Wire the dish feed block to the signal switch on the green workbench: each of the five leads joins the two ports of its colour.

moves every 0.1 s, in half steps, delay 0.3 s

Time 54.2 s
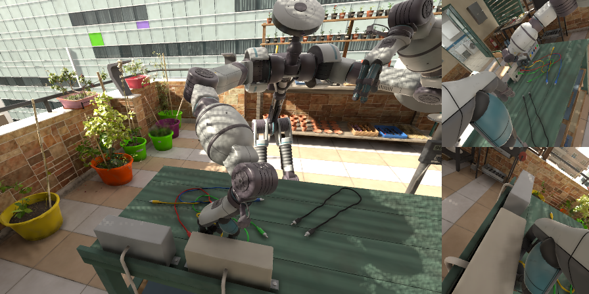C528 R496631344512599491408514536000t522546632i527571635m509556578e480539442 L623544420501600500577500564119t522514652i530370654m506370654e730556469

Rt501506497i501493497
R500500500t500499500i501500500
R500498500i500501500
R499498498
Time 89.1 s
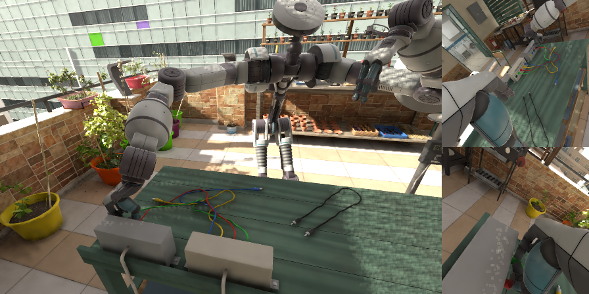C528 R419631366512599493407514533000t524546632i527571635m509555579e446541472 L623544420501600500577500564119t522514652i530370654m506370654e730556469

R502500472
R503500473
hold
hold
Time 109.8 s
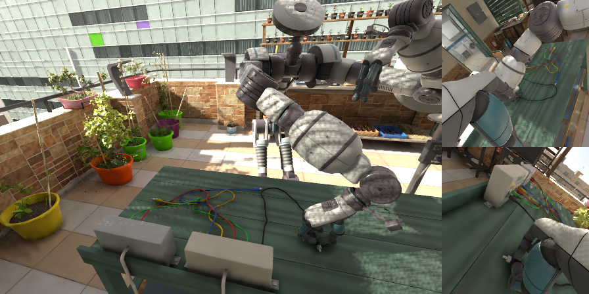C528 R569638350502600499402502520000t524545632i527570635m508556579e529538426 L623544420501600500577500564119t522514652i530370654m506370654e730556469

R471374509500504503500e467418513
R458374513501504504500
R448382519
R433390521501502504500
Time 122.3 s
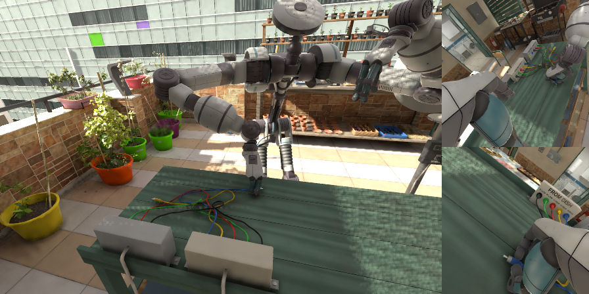C528 R532641414502600499489500401001t524542633i527572635m508555592e436543487 L623544420501600500577500564119t522514652i530370654m506370654e730556469

R500502500t503521488i504480487m500499496
Rt503523487i504479486
Rt504524487i504477485m500500496
Rm500500496
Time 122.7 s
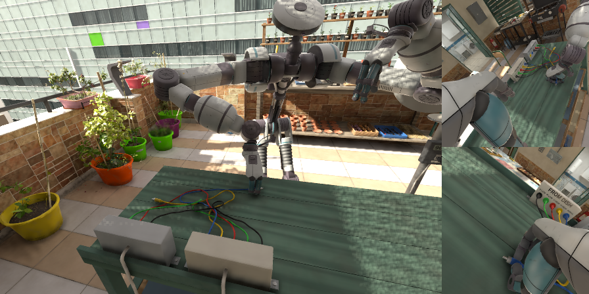C528 R532641414502600499489500401000t524545632i529570635m508554590e436543487 L623544420501600500577500564119t522514652i530370654m506370654e730556469

Rm500500496
Rm500500496
hold
Rm500500496
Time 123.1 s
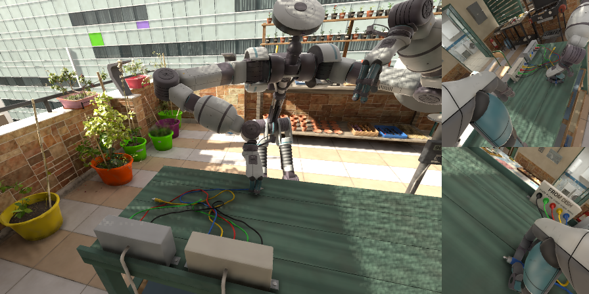C528 R532641414502600499489500401000t523545632i527570635m509554585e436543487 L623544420501600500577500564119t522514652i530370654m506370654e730556469

R500498500
R500492500m500501497
R499484498
R497470500e498486507
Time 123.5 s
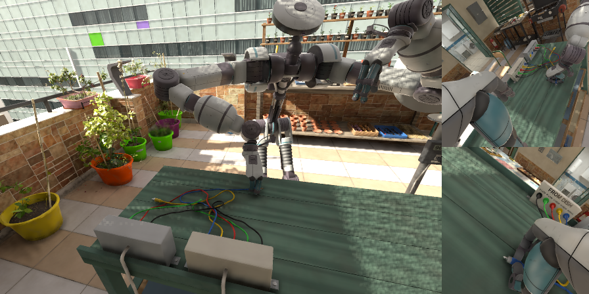C528 R532641414502600499489500401000t523545632i527570635m509554581e436543487 L623544420501600500577500564119t522514652i530370654m506370654e730556469

R496446498500506500500e495478510
R492420497498514501500e492470512
R486398493498526501500
R477384489498538501500
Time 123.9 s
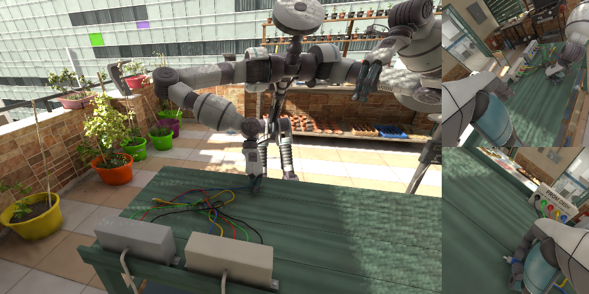C528 R531635414502600499488499401000t524545632i527570635m509555579e435540489 L623544420501600500577500564119t522514652i530370654m506370654e730556469

R466382485497546500500
R452392481496550501500e503468503
R436406476495552504500e503470500
R424420471497554505500e500470500
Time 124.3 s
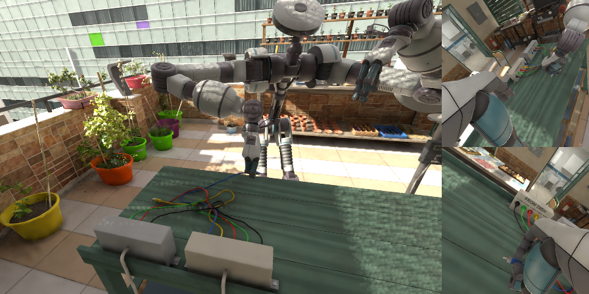C528 R527614412502600497465498406000t523545632i527570635m509555579e434535491 L623544420500600500577500564119t522514652i530370654m506370654e730556468

R413446467498558504500
R405456461495558504500
R399476461497558505500
R398492462497558508500
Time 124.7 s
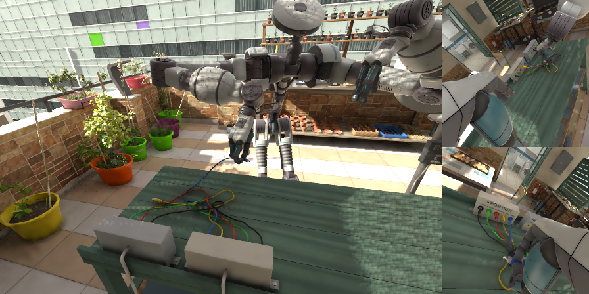C528 R512597407499600494433495426000t523545632i527570635m509555579e434530493 L623544420500600500577500564119t522514652i530370654m506370654e730557469

R399504461497560508500e513496475
R401514460497560508500e513496475
R401526457497558508500e516498470
R402540458498556507500
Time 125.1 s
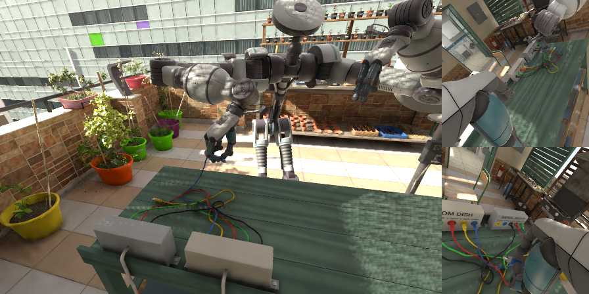C528 R494594400495600493412492453000t523545632i527570635m509555579e434530492 L623544420501600500577500564119t522514652i530370654m506370654e730556468

R408560459499556508500
R415572458499554508500
R428588457499550508500t505523487i505476483m500501500
R440596462498544507500
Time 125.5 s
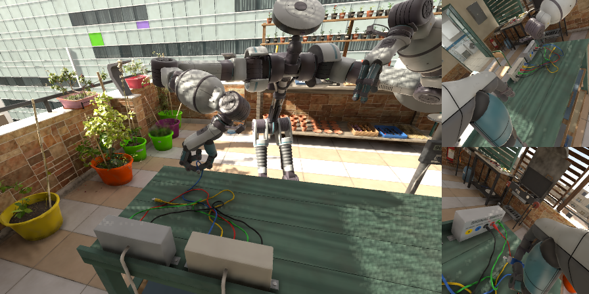C528 R472602391489599496401489496000t524545632i527570635m509555579e438531485 L623544420501600500577500564119t522514652i530370654m506370654e730556469

R458594470498536507500e536530447
R472578480498526504500e531524457
R484556488498516504500
R491530492498508501500
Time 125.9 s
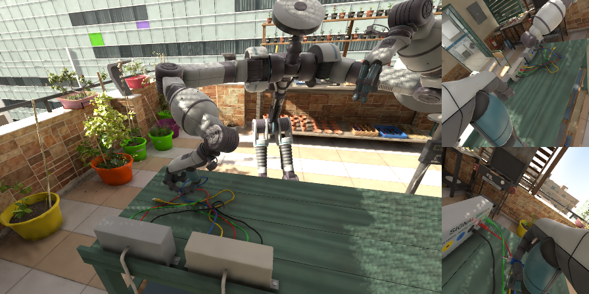C528 R460620383485599500405485527000t524545632i528570635m509556579e445537473 L623544420501600500577500564119t522514652i530370654m506370654e730556469

R496516498498504501500
hold
hold
hold
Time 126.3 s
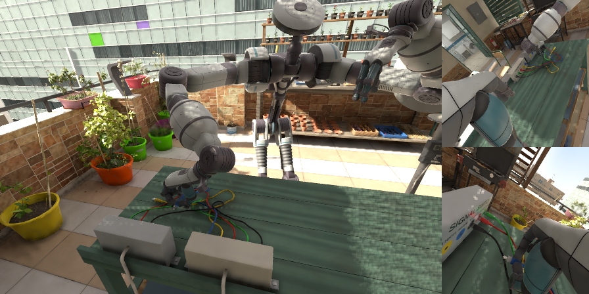C528 R458628382484599501408484535000t524545632i528570635m509556579e448540469 L623544420501600500577500564119t522514652i530370654m506370654e730556469

R490502485500498500500
R478504466
R464510438500496500500
R457514421501494502500
R463514421500494503500
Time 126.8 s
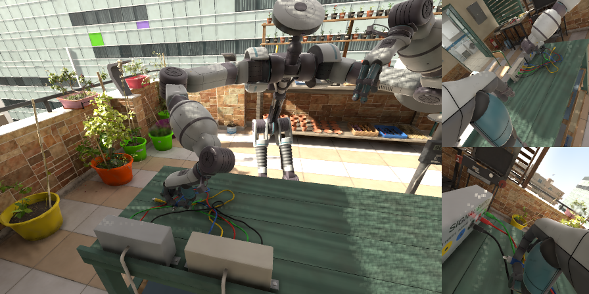C528 R456628380484599501407484534000t524545632i528570635m509556579e449540468 L623544420501600500577500564119t522514652i530370654m506370654e730556469

R476510433498496501500
R487504458t505522488i505476483
R494500478
hold
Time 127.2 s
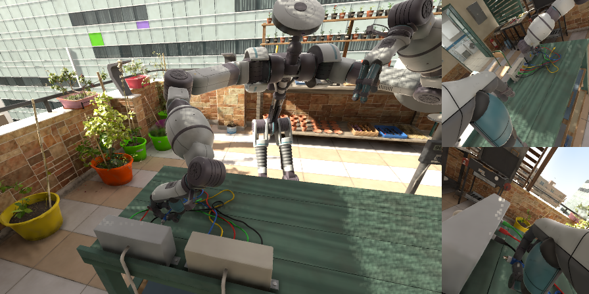C528 R450630367483599501407484532000t524545632i528570635m509556579e456542461 L623544420501600500577499564119t522514652i530370654m506370654e730556469

R499500498
hold
hold
hold
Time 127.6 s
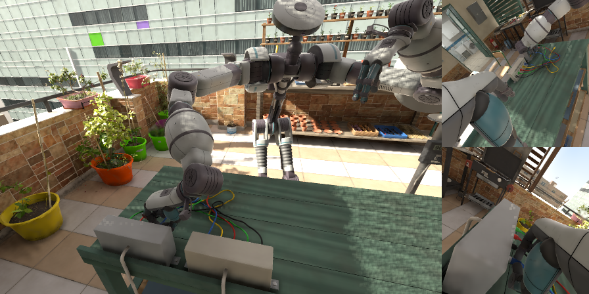C528 R448631361483599500406484531000t524545632i527570635m509556579e459543458 L623544420501600500577500564119t522514652i530370654m506370654e730556469

R500500494
R498498489
R498500486
R497500484
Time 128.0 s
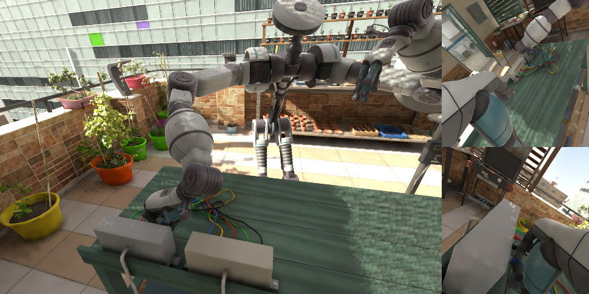C528 R448631361483599500406484531000t524545632i527570635m509556579e459543458 L623544420501600500577500564119t522514652i530370654m506370654e730556469

R498500483
R500498479
R502502475
R502502472
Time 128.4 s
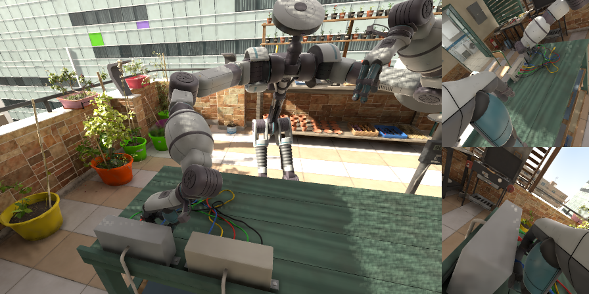C528 R447631359483599500406484531000t524545632i527570635m509556579e461544456 L623544420501600500577500564119t522514652i530370654m506370654e730556469

R502502475t505523486i505477484
hold
hold
hold
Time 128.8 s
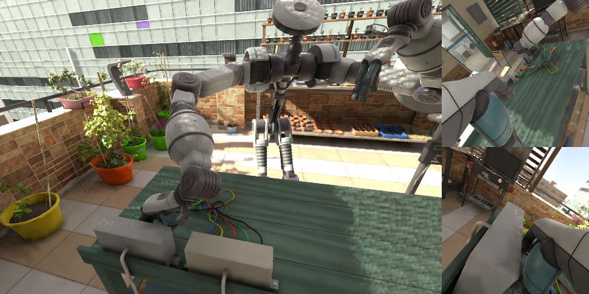C528 R447631356483599500407484532000t522546632i527570635m509556579e463545454 L623544421501600500577500564119t522514652i530370654m506370654e730556469

R502500496
R502500506
R502500506
hold
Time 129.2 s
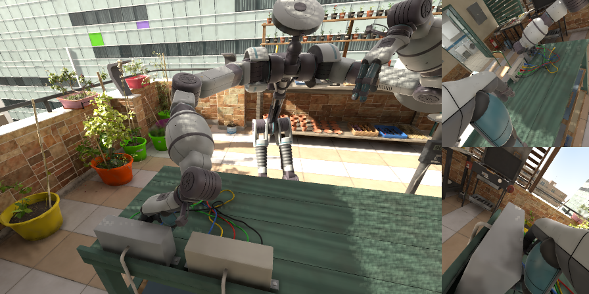C528 R447631356483599499407484532000t522546632i527570635m509556579e463545454 L623544421501600500577500564119t522514652i530370654m506370654e730556469

hold
hold
hold
Rt502512494i502487493
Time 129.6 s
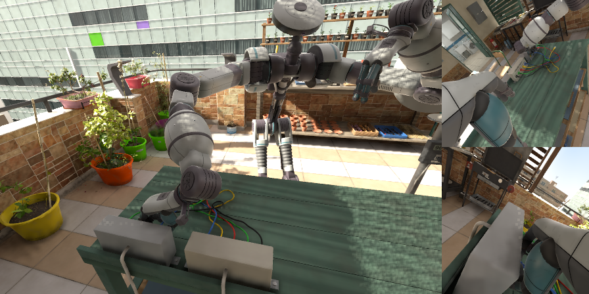C528 R447631357483599500406484531000t523546632i528570635m509556579e462544455 L623544420501600500577500564119t522514652i530370654m506370654e730556469

R502500499t499500500i500499500
Rt500499500i500501500
R502500499
R499500498t501500499i500500499
R499498498t500499499i500500499
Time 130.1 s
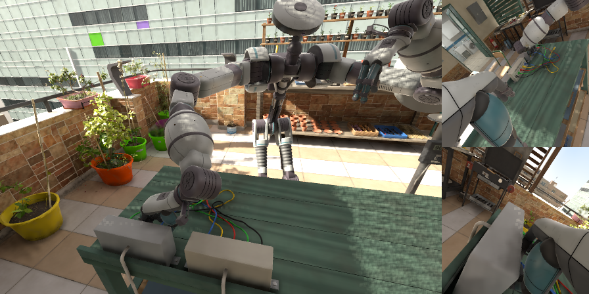C528 R447631357483599500406484531000t522545632i527570636m509556579e462544455 L623544420501600500577500564119t522514652i530370654m506370654e730556469

R499496498t501495499i500504499m500500501
R500492500t501492501i499509500m500499506
R501486502t501494501i499507500m500498509
R501478504t501498501i499503500m500498509
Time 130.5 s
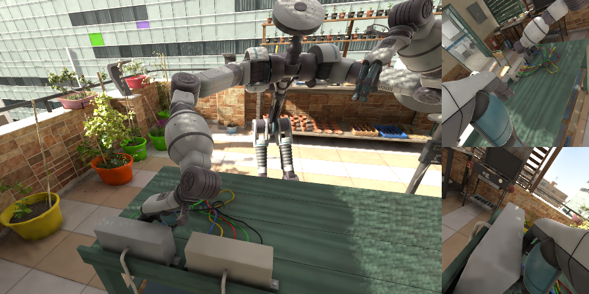C528 R447630356483599500406484531001t523543632i527572635m509556579e462544455 L623544420501600500577500564119t522514652i530370654m506370654e730556469

R502458509500502500500m500500507
R503438516500508500500m500500505
R504418526500528497500e494464505
R499410535500550494500e504464499
